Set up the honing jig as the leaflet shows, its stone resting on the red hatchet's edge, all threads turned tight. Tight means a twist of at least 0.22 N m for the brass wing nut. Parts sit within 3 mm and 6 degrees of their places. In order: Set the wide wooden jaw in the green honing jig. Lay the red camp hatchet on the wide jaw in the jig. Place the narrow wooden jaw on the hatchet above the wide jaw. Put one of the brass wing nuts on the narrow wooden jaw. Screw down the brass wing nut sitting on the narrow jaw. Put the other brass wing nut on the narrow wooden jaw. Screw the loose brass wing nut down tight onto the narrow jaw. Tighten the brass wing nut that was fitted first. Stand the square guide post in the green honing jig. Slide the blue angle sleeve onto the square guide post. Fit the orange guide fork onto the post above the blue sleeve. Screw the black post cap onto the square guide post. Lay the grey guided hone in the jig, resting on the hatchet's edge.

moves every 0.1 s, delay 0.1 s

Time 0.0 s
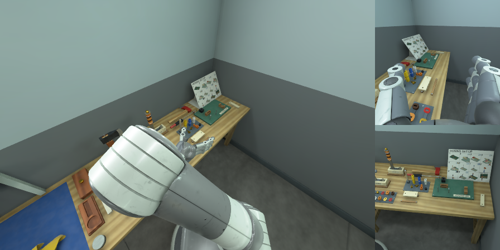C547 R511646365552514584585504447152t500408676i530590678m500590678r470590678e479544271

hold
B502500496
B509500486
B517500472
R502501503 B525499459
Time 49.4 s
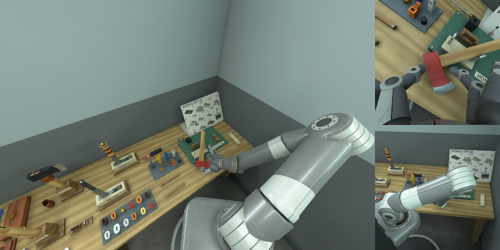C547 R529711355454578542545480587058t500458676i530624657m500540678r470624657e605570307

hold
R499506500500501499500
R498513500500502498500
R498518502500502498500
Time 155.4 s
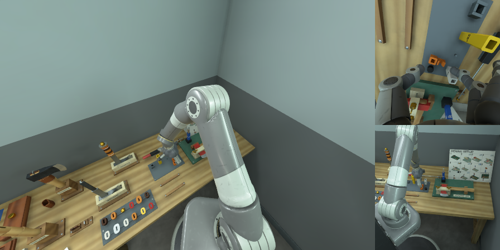C547 R470708362504600507429498570062t500456676i530624657m500542678r470624657e510556324

hold
R500499500500500500500
hold
hold
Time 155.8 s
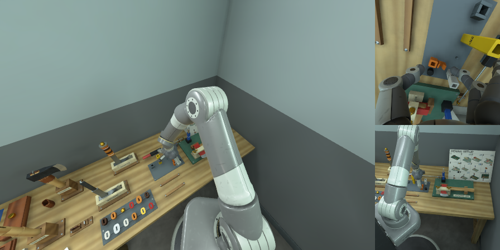C547 R469710362503600507429497570062t500456676i530624657m500542678r470624657e510558325

hold
hold
R500500500501502499500
R499501500503505497500
R497501499505507494500
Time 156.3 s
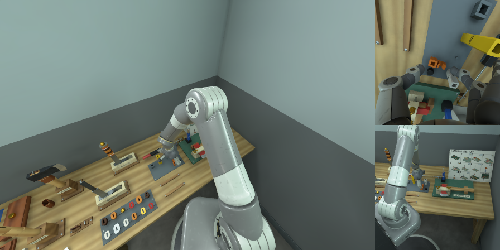C547 R470710362503600507429497570062t500456676i530624657m500542678r470624657e509558325

R496500499506509493500
R496501499506510492500
R497504500506510492500
R500513502505506494500
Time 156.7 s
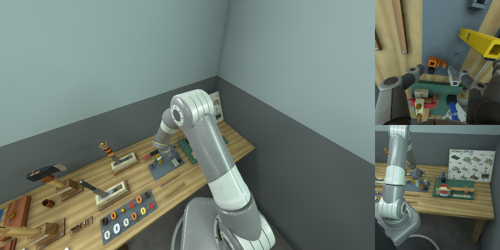C547 R468710362515598514439498579062t500456676i530624657m500542678r470624657e498558319

R504521504503502497500
R506521504501501499500
R504515502
R502508501
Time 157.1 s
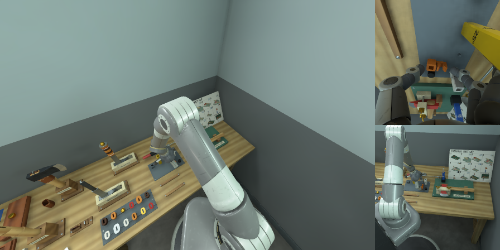C547 R469717363521596517444498583062t500456676i530624657m500542678r470624657e489564319

hold
hold
Rt500504500m500496500
Rt500505500m500495500
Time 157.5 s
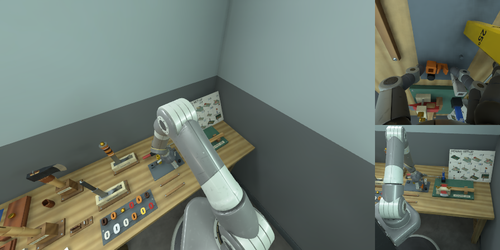C547 R470720364521596517444497583062t500456676i530624657m500542678r470624657e489566320

hold
Rt500505500m500495500
Rt500505500m500495500
Rm500495500
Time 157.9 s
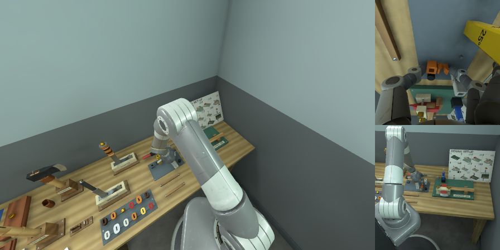C547 R470720364521596517444497583051t500462676i530624657m500536678r470624657e489566320

Rt500502500m500496499r500500501
Rt500508498i500497503m500487497r500496504
Rt500514497i500494505m500478494r500493506
Rt500515496i500492506m500477493r500493506
Rt500517496i500492506m500476493r500492506
Ri500492506r500492506
